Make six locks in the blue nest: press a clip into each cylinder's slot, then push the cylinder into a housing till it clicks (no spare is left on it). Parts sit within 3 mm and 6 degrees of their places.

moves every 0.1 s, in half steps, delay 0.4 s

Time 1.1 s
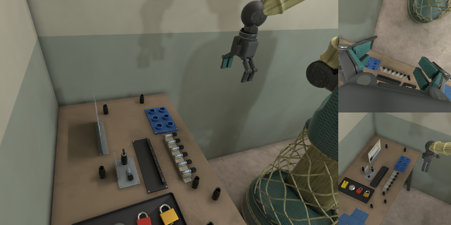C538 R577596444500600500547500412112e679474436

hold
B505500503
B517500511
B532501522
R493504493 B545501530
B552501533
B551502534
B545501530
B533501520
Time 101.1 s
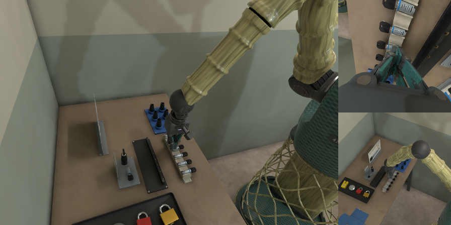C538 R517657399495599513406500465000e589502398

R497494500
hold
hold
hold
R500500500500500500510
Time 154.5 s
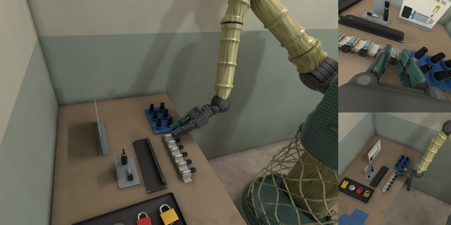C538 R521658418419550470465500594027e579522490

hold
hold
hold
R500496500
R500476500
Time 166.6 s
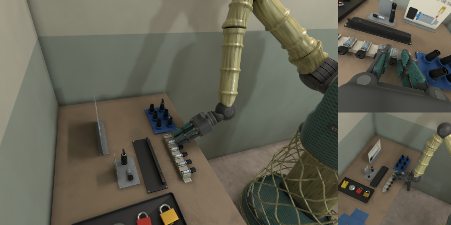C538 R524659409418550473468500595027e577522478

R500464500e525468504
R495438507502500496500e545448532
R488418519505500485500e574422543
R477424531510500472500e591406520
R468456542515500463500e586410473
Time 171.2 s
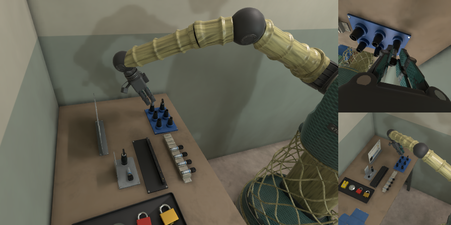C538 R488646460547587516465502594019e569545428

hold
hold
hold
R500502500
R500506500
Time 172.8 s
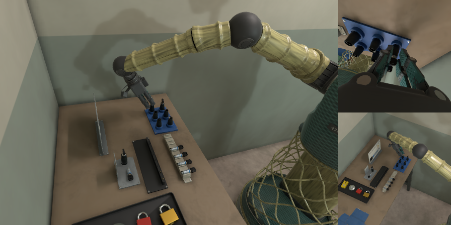C538 R488651460547587516465502594019e567549428

R499502501499500501500
R500502500
hold
hold
R501504499
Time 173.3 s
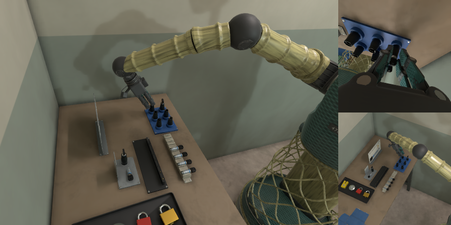C538 R488651460548586516465502594019e567550428

hold
R500500500
hold
hold
hold
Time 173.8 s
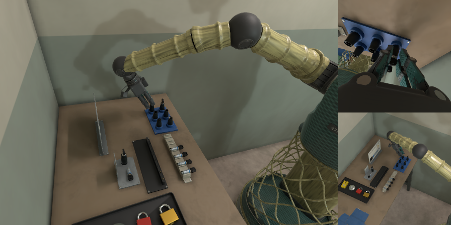C538 R488651460547587516465502594019e567549428

R501500499501500501510
R501500499501500501508
R500500500500500500500
hold
R500496500
R504478496498500504500
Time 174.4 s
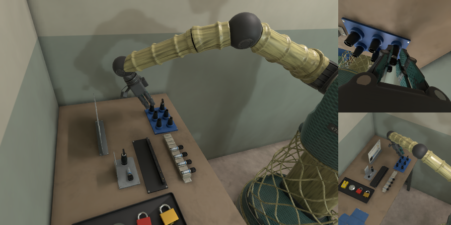C538 R488651460547587516465501594025e567549428

R509460489497500508500
R526458469495500524500
R544470447494498541500
R556484433495496551500
R559496431494498554500
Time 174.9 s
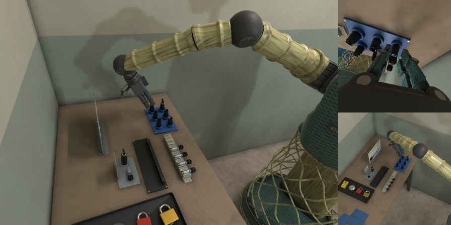C538 R488648459545588515465502594027e568547428

R556504433493500555500
R553506436490500555500
R554504435489500553500
R553502433486502550500
R544502444485500540500
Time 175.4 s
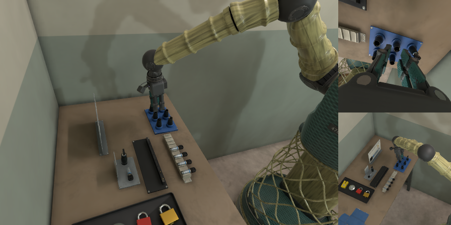C538 R500644444506599510464493593027e590521414

R535504458487500530500
R529504463486498526500
R529504463487498525500
R527502467486498523500e462488664
R526502469486498521500e453506669
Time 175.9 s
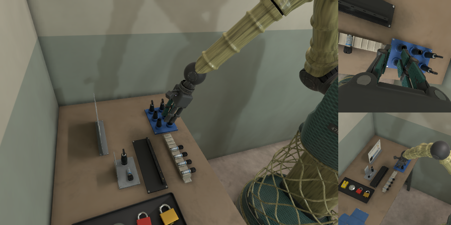C538 R513645427462593499469488594027e611500417

R523500469486496521500e450522653
R523502469488496522500e449536632
R530502459483494526500e443554625
R538504452480494532500e435570613
R539506451480492534500
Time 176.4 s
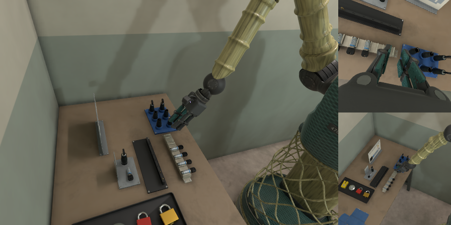C538 R521646418443581489470492595027e604494454

R536518451481492533500
R531528456483494529500
R520536474489496518500
R509532492e468538486
R501520499e488516489
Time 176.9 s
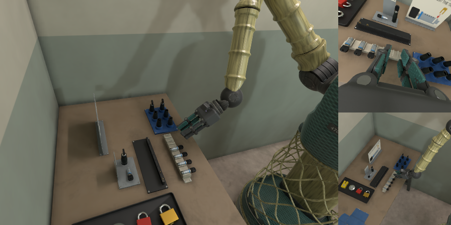C538 R530647406424560474467498594027e589509483

hold
hold
hold
R488512495
R475522490501502499500
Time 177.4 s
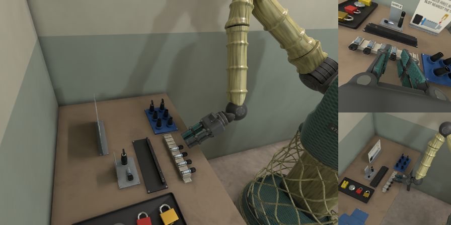C538 R533653402419549469465500594027e577523483

R471524489
R475516490
R488508495
R496502498
hold
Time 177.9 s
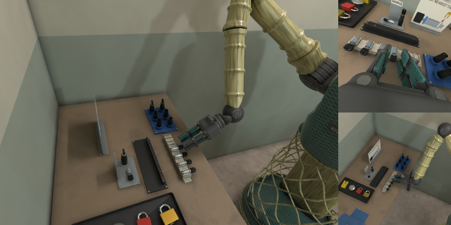C538 R531656401419550470465500594027e576525482

hold
R500500500500500500473
hold
hold
hold
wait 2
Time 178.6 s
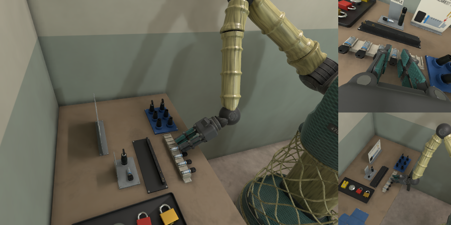C538 R527658399419550470465500594027e574527480

R501486499
R501466501e522466504
R497448511502498490500e539452540
R487438525505492476500e563434573
R483444537505488463500e577428576
R482466543502486458500e569444564
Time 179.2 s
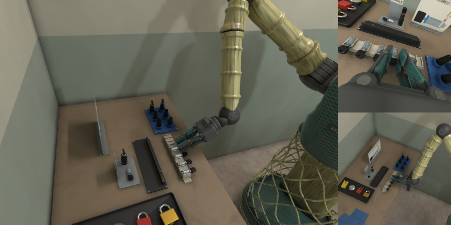C538 R527658399419550470465500594019e575527481

R482482543501486456500e560444521
R479490543501486456500e556430455
R481488542501490456500
R482488540502492458500
R481488542506494459500e533452333
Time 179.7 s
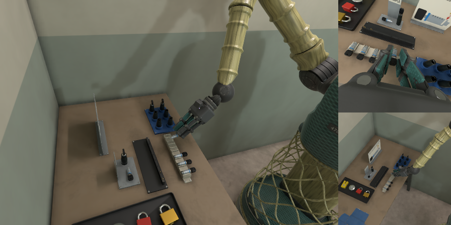C538 R524645407436568466459507591019e590511496

R479490543509498462500e520476331
R477490543513500461500e505502350
R476490551521500457500e487526358
R476488560526500455500e474544364
R474488561534500454500e465560378
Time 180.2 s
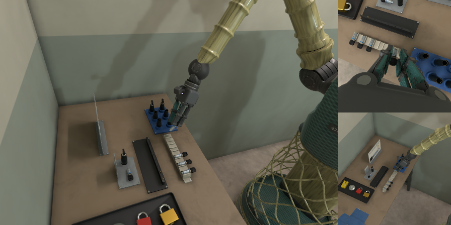C538 R519642419471587461456524587019e602495472

R474488561541498455500
R473488562545496457500
R473492560545494460500
R477500553540492464500
R482510543530494470500
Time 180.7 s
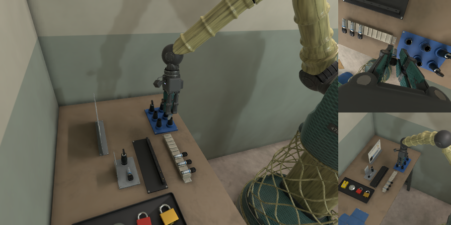C538 R513638432504597476465524590019e598502436

R490524528516496482500
R498530513507498493500
R501518504
R501506499
hold
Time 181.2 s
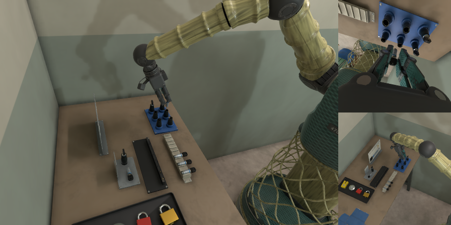C538 R506635448542590514466502594019e585524421

hold
hold
hold
R501500501
R503504503499500499500
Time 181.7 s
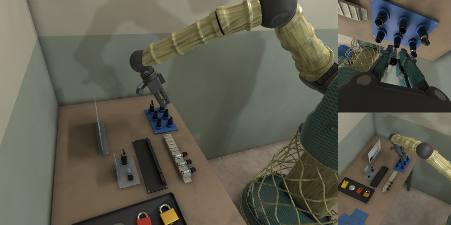C538 R506639450544588517465500594019e582528420

R504508504499500496500
R504508504499500496500
R501510501497500497500
R500510500
R500510500
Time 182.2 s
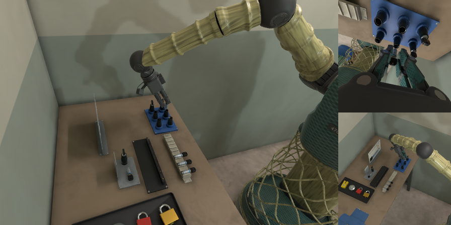C538 R506640450545588516465501594019e582528420

R501510499
R501508499
R501508499
R501508499
R500508500
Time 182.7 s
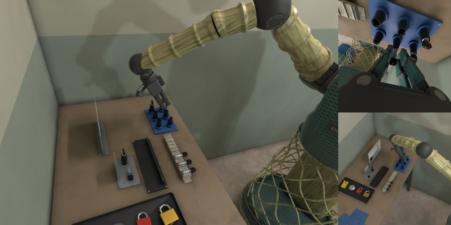C538 R506643451547587515465503594019e580530422

R500508500
R499508499
R499506499
hold
hold
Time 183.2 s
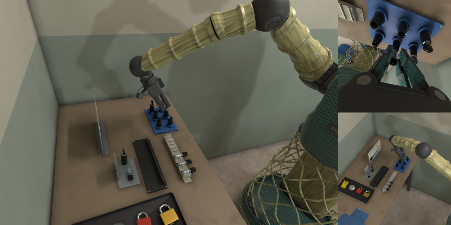C538 R506645451547587515465503594019e579531421

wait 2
R500500500
R500504500
R501508499
R501510499
R500510500
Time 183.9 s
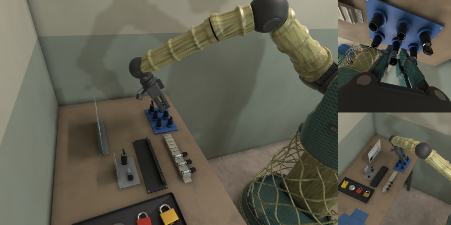C538 R506647451547587515465503594019e579532421

R500510500
R501510499
R501510499
R501510499
R500512500
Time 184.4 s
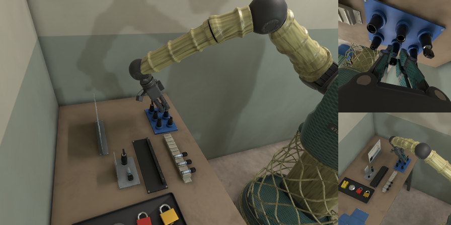C538 R506649451547587515465502594019e578533421

R500516500
R500520500
R500524500
hold
R497502500500500500500
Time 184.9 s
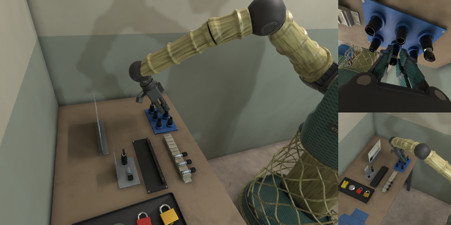C538 R506651451547587515465502594019e577535421

R500502500500500503500
hold
hold
hold
R500504500499500499500
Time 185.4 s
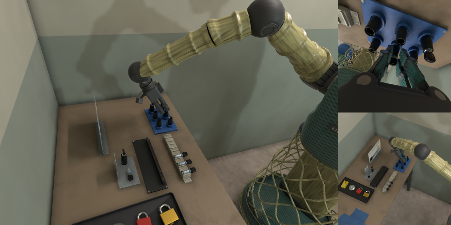C538 R505651451548586516465502594019e576536421

R500500500500500500500
hold
hold
hold
R500500500500500500510
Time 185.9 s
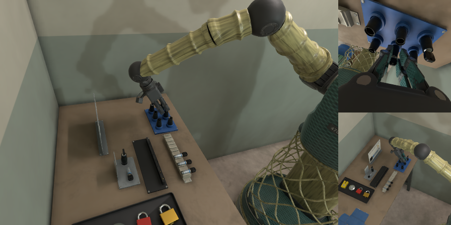C538 R506651451547587516465502594019e577535421

R500500500500500500508
hold
hold
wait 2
R501498499
R503482497498500504500
